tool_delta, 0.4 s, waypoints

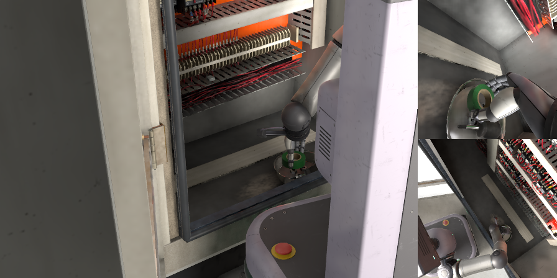R 186 896 1408, 0 100 0, 19 0 98, 54, tips 13 6 105, 18 72 106, 3 73 105, -10 69 102. Camera 1066, -2 51 86, 100 4 0

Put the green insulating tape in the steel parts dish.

R500500518500500500485t501526496i499487498m500490498r500497500
